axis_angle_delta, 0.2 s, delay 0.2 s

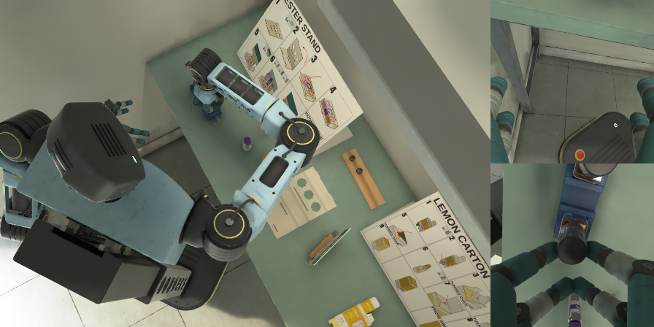R 421 -5 905, -3 -3 -100, 93 -36 -2, 18, tips 18 -17 130, 19 17 131, -19 6 127, -19 -5 127. L 290 210 801, 54 -54 -64, -55 -81 21, 112, tips 19 66 131, 19 -66 131, -19 -66 131, -19 66 131. Base. Camera 5 -304 2177, 22 10 -97, 43 -90 0

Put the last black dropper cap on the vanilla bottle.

right position: -1.2 1.6 0.0; rotation: 0.00 0.00 -1.00 63.9; gripper: 0.3; thumb: 0.0 1.3 -0.5; index: -0.1 -2.4 -1.1; middle: 0.0 -1.0 -0.5; ring: 0.0 0.9 -0.5
base: 0.0 0.0 0.0
